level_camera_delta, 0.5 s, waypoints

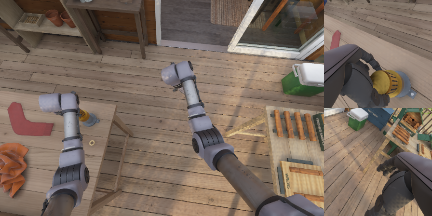R 131 744 390, -7 99 9, 99 8 -9, 96, tips 15 -12 123, 26 105 124, 5 106 125, -16 106 122, -40 102 103. L -476 762 270, 25 95 -16, 81 -30 -51, 28, tips 14 -16 124, 23 -74 125, 5 -43 68, -11 -40 60, -27 -38 55. Base. Camera 1717, 0 93 36, 100 0 0

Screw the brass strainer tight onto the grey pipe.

R500500500 L499500503500559499485t503480496i499518496m500500496r500499497l500500498 B500500500
